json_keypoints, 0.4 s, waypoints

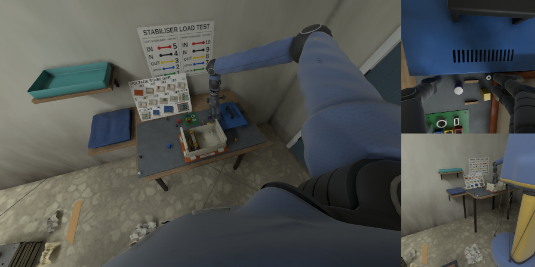R 802 -337 843, -12 1 -99, -99 8 12, 109, tips 0 -68 178, 15 64 179, -15 64 179. Base. Head -17 53. Camera 129 -29 1582, 58 -18 -80, -30 -96 0
{"arm": {"points": [816.9, -338.5, 962.1, 866.0, -342.6, 835.0, 738.2, -331.7, 851.0], "thumb": [0.0, -67.6, 177.6], "index": [15.2, 64.4, 178.8], "middle": [-15.2, 64.0, 178.7]}, "base": [0.0, 0.0, 0.000], "head": [-0.300, 0.918]}

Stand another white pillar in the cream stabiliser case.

{"arm": {"points": [816.4, -339.3, 961.8, 866.8, -342.6, 834.6, 736.8, -332.2, 850.7], "thumb": [0.0, -67.6, 176.4], "index": [15.2, 66.5, 177.7], "middle": [-15.2, 66.1, 177.6]}}
